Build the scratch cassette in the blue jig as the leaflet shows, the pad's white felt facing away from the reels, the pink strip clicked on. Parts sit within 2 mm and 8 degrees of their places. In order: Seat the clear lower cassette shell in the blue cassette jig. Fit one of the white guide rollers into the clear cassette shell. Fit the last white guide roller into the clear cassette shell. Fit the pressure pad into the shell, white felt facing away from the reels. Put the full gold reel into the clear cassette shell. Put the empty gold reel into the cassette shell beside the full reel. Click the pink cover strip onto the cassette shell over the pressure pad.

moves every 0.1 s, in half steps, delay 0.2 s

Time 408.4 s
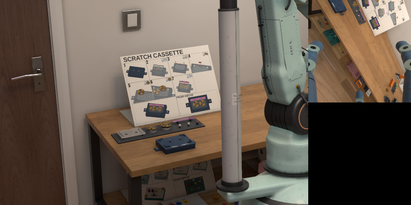C522 R615641657458568560560471575142t500418647i571541647m429541647e577549587

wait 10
R499500502t500501500i499500500m501500500
R495500509498498499500t500512500i490494500m510494500
R489500518498494499500
R478500533496490501500t500510499i491495499m509495499
R467500551493486502500t500507499i491495499m509495499
R453500566492482500500t500506500i490495500m510495500
R437502578492478500500t500505500i490494500m510494500
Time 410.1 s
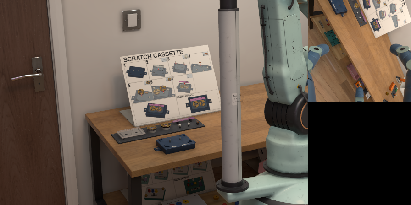C522 R612641661455569556556473578123t500430647i560535647m440535647e580549587

R426502579494476498500t500506500i489494500m511494500
R423504574499476498500t500507500i496497500m504497500
R419506569504474499500t500508500i496497500m504497500
R416508564511470499500t500508500i497498500m503498500
R414510557516468500500t500499500i495497500m505498500
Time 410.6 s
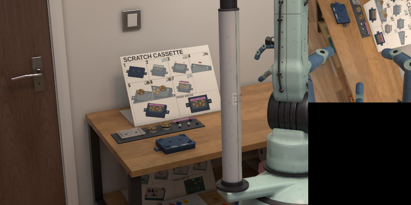C522 R596642681447574541538478590096t500440646i546527647m454527647e591548593

R419510546518468501500t500509500i483490498m517490498
R421510538520468502500t500503500i499500500m501500500
R429512532522470502500t500504500i504502500m496502500
R432514527524470505500
R435514524524470505500m496502500
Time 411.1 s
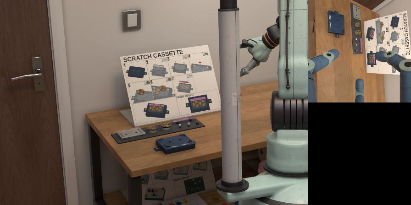C522 R573644695436570533511466593072t500450647i536520646m464521646e595550606

R438514522522470504500
R436514520522470504500
R433516519520468503500
R429518518518468501500
R423522516515468498500
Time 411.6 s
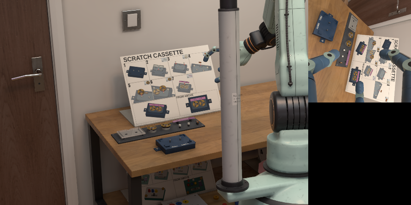C522 R554648701425561527486447584085t500449647i544525646m457525646e595554619

R415524516512466495500
R405528513509470490500
R404530511507478483500
R402534508503486474500
R401536506501492467500
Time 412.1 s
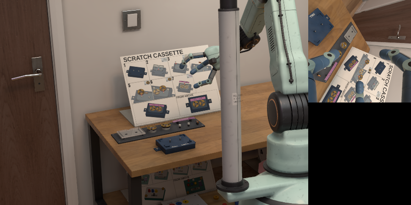C522 R532655706422562510460438568085t500449647i544525646m457525646e588561632

R403538504499498466500
R404540502498500464500
R409544500498500464500
R414548497498502464500
R418552498498502464500
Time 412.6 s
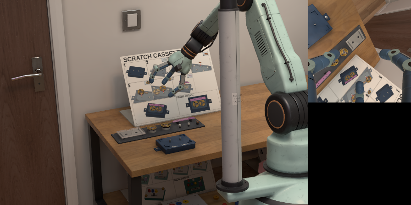C522 R506666707444583504438455564085t500449647i544525646m457525646e573568638

R422556497499500465500
R428562497498500464500
R432566498498502464500
R438574499499502466500
R440582500498500470500
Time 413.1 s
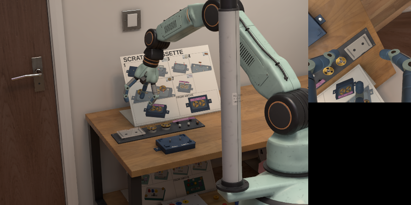C522 R485681707476597501426481564085t500449647i544525646m457525646e551586645

R454574502499500481500
R470562504501500490500
R484540504
R491524502
R496510501
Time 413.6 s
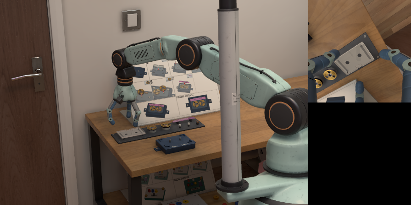C522 R472701708500600499424500565085t500449647i544525646m457525646e533618649

R498504501
hold
hold
E500502
E500518
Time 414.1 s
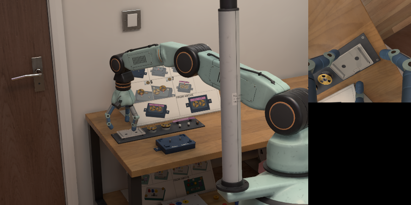C522 R470704708500600500424500565085t500449647i544525646m457525646e532622649

E500546
E500572
E500582
E500570
hold
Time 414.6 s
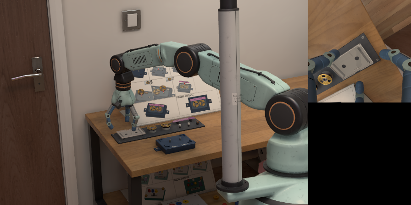C522 R471704708500600500424500565085t500449647i544525646m457525646e532622649

hold
hold
hold
hold
hold
hold
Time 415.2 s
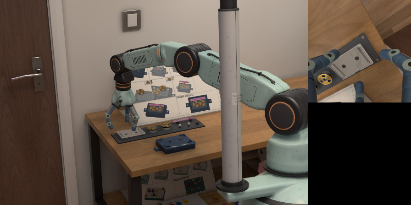C522 R471704708500600500424500565085t500449647i544525646m457525646e532622649

R503504503
R509510507
R513522512501500498500
R517532515
R511534511
R505528505
R502520501
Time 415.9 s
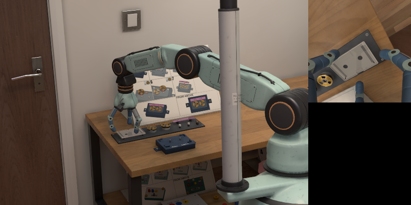C522 R473709710500600500424500565085t500449647i544525646m457525646e532625650

R500512500
hold
hold
hold
hold
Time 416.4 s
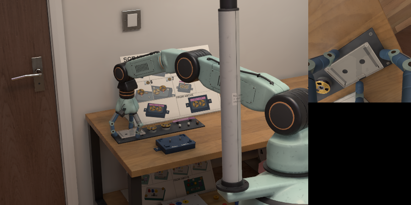C522 R474714711500600500424500565085t500449647i544525646m457525646e532627651

Rt500512500i490495500m510494500
Rt500503500i496498500m504498500
Rt500503500i497498500m503498500
Rt500502500i499499500m502499500
Rt500505500i496498500m504497500
Rt500504499
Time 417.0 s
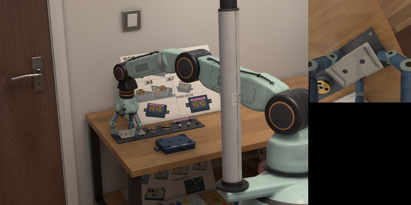C522 R474714711500600500424500565074t500455647i539522647m461523647e532627651

Rm504497499
hold
hold
R502492501
R505482497
R521472493
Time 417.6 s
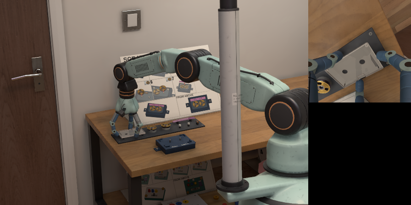C522 R474714711500600500424500565072t500456646i538522647m462522646e532627651

R541468487
R569468478
R587472470
R596476467
R596484467
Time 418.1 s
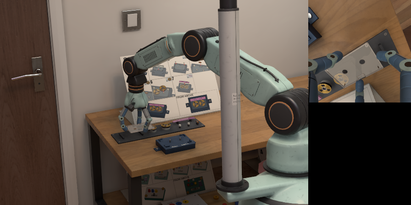C522 R485706707500600501424500565072t500456646i538522647m462522646e538609650

R583492471
R564496478
R544500485
R523502492
R509502496
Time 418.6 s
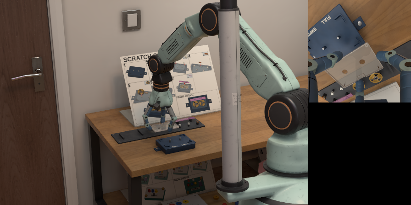C522 R507703699500600500424499565072t500456646i538522647m462522646e551587646

hold
hold
R504500495
R510502488
R515504477
R521508469
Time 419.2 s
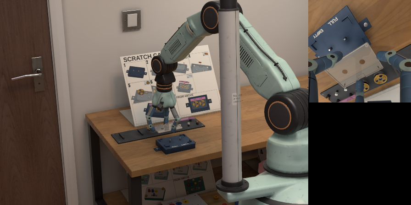C522 R510703698500600500424500565072t500456646i538522647m462522646e553586646

R522510467502498501500
R522512467499498502500
R518516472
R514520481
R507520490
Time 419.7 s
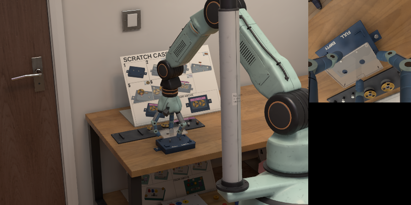C522 R515705690499600500423499564072t500456646i538522647m462522646e555581643

R503518497
R500514500
R500508500
hold
hold
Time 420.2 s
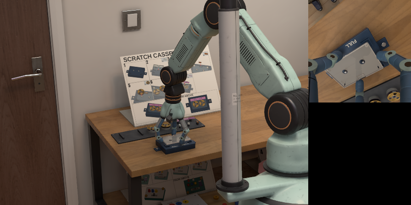C522 R517710687499600500423500564072t500456646i538522647m462522646e554582644

Rt500501501i499499500m501499501
R500502500502500501500t500490503i507504502m493503502
Rt500478504i516509503m482510503
Rt500466500i528516500m472516500
Rt500468498i526515498
Rt500483497m485509497
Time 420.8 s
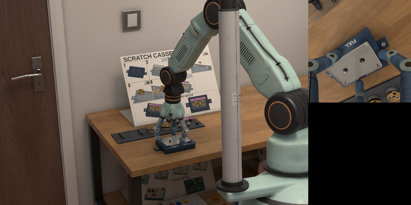C522 R517710687499600500423499564079t500454648i542524648m458524648e554582643

Rt500493499m493504498
Rt500497499
Rt500497499
R499498502t500508500i493496500m507496500
R499492502t500513500i490494500m510494500
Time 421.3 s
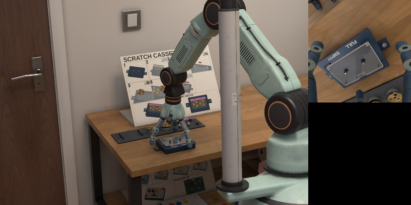C522 R517711687499600500423499564142t500418647i570541647m430540647e554582644

R501484504t500512500m510495500
R504476516500502500500t500509499i492495499m509495499
R508474531500508500500t500506499i491495499m509495499
R515478552498512499500t500505500i491495500m509494500
R516482569498514499500t500506500i490494500m510494500
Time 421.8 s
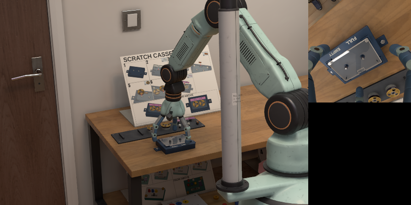C522 R517707689499600501424499565120t500432647i559534647m442534647e555581643

R517490573500516500500t500507500i490494500m511494500
R519494574500516500500t500508500i490494500m510494500
R519502574501516498500t500508500i490494499m510494497
R519508574502516499500t500508500i490494495m510494493
R517516573502516501500t500508500i489494491m510494490
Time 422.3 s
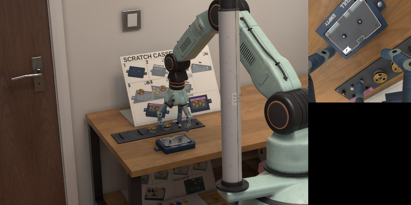C522 R522703706499600499433500574090t500442647i545526647m457525647e559586650

R515522564500514500500t500508500i488494487m511494489
R513528549500512500500t500512494i490495490m510494492
R507528533502508501500t500512491i491495495m509495496
R503522518t500512489i492495499m508495499
R503514505t500512491i489494500m510494500
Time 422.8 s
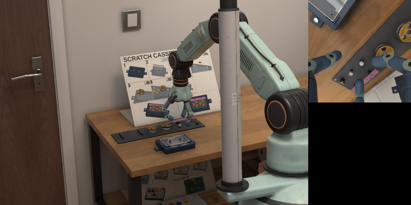C522 R526708724500600499444501583055t500456645i527516634m473515634e560598659

R500506500t500509495i495497500m505498500
Rt500507498i495497500m505497500
Rt500505499
R500500500t500505500
Rt500508500
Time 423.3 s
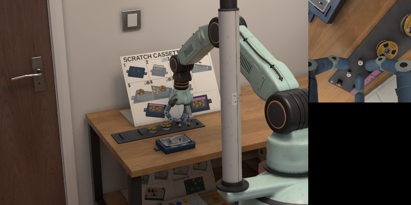C522 R527711726500600500445500584027t500473633i517510633m484510633e559602661

Rt500506500
R500502500t500505500
R498506499t500501499i497498498m503499498
R498512499t500501500i500499500m500500499
R498514499t500501500
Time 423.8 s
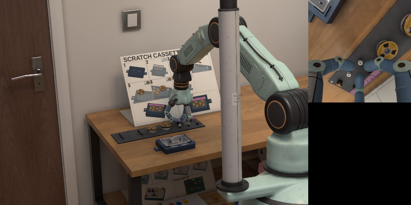C522 R527712726500600500445500584018t500482633i515509633m486508633e559602661

R498512499m499501501
R498510499500502500500
R498508499
hold
R500502500
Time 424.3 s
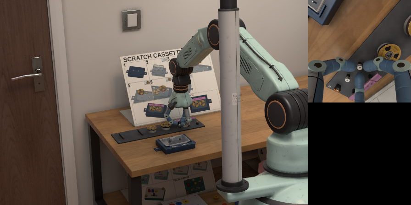C522 R526715726500600500446500584017t500483633i514508633m486508633e559604661

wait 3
Rt500505500i495498500m504497500
hold
Rt500505500i495498500m505497500
Rt500505500i495497500m505497500
Rt500505500i495497500m505497500
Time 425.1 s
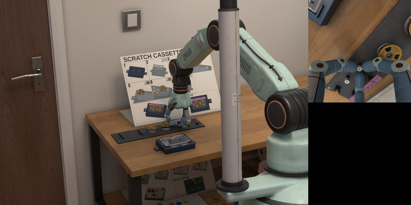C522 R526715726500600500446500584010t500487633i511507633m488507633e559604662

Rt500500499i499499499m501500499
Rt500501498i498499497m502499497
hold
hold
Rm502499499
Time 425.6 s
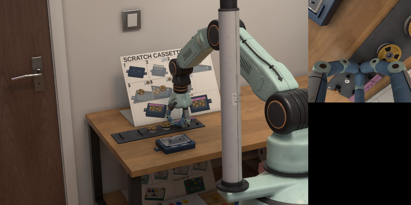C522 R526715726500600500446500584004t500490632i508505633m491505633e559604662

hold
hold
R500494500
R499484498
R492474485
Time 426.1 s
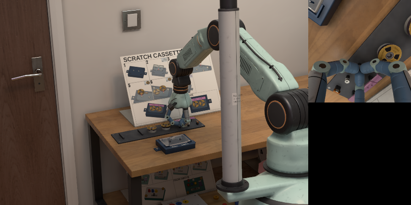C522 R526715726500600500446500584004t500490632i508505632m491505632e559604662

R484468469500504500500
R473472447500508500500
R464476430498508499500
R460482420498508499500
R460490420498510499500
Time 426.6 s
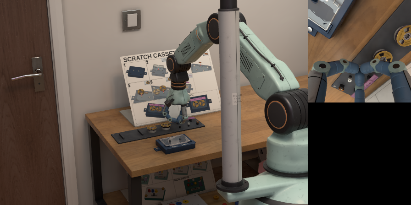C522 R522709719500600501449499586004t500490632i508505632m491505632e558596657

R458496418500510500500
R462500421500510500500
R467506433498508499500
R473510447498506501500
R484514467
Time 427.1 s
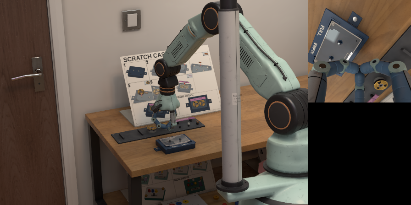C522 R511706697500600501457499590004t500490632i508505632m491505632e553586646

R492512485
R497508495
hold
R500502500
hold
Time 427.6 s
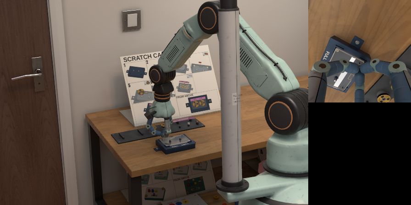C522 R507709689500600500459500591004t500490632i508505632m491505632e550586644

hold
R500504500500502500500
R500508500
R501510502
R501510502
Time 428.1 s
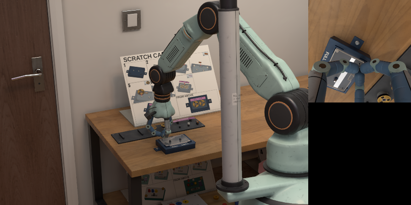C522 R507710689500600500459500591004t500490632i508505632m491505632e550586644

R500510500
R500508500
R500506500i499499500m502498499
R500504500
hold
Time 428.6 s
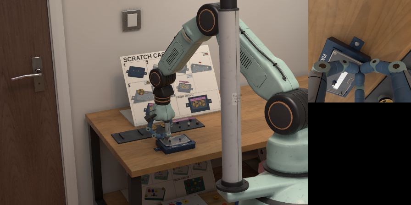C522 R507712689500600500460500592004t500490632i508505632m491505632e549588645

hold
Rm501499499
Rt500501500i499500500
Rt500499500i501501500m499501500
Rt500496500i503502500m497502500
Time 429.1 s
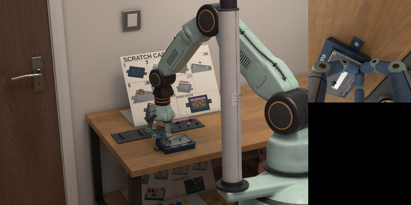C522 R507713689500600500460500592004t500490632i509505633m492505633e549588645

Rt500494500i505503500m495503500
Ri505503500m495503500
Rt500497500
hold
hold
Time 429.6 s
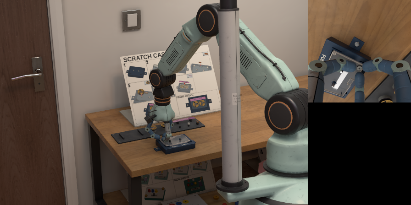C522 R507713689500600500460500592014t500484632i513508633m487507633e549588645

hold
R501492502
R504484507
R516480523501496498500
R529480543501494498500
R544484564500494500500
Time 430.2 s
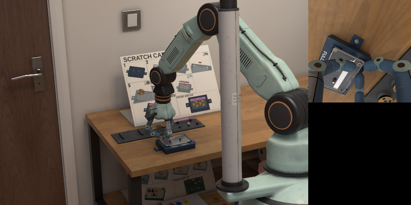C522 R508711691500600500459500591017t500484632i514508633m486508633e550587645

R555490580500492500500
R559494587500490500500
R557498584500490500500
R559504585502490499500
R558508583502492499500
